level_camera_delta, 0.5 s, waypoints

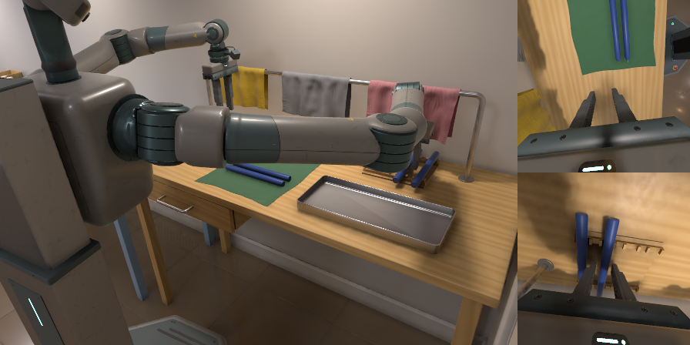R 424 582 1058, 20 94 27, -80 0 60, 36. L -152 440 1289, 0 100 0, -60 0 -80, 40. Base. Camera 1419, -4 48 88, 100 8 0

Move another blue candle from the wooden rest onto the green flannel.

R500506502500500499496 L500500500
